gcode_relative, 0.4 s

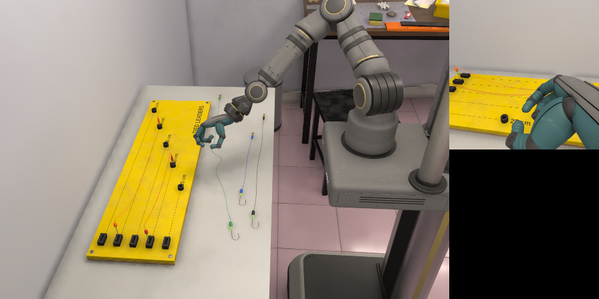R 512 27 133, 16 69 -71, 98 -22 1, 8, tips 15 25 91, 15 54 91, 5 37 62. Base. Camera 333 1019 935, 10 -77 -63, -99 -10 -4

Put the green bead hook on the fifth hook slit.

G91 G1 X-48.9 Y87.2 Z-46.0 A-0.6 B0.3 C12.3 S7.8
